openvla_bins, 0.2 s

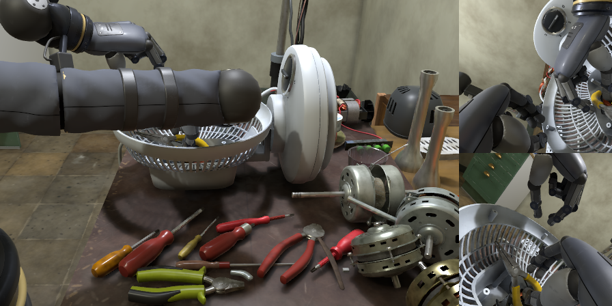R -80 -31 773, -18 61 77, -35 -77 53, 21, tips 15 29 124, 24 65 126, 6 65 125, -10 40 66, -21 39 60. L -145 -127 782, 22 54 81, -89 45 -6, 12, tips 15 -33 124, 23 -60 126, 7 -60 126, -10 -40 66, -22 -39 59. Camera 396, 2 -89 -45

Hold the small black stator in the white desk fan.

128 130 130 128 128 128 56 128 128 128 128 128 128 128 128 128 128 128 128 128 128 128 128 128 128 128 128 128 32 128 128 128 128 128 128 128 128 128 128 128 128 128 128 128
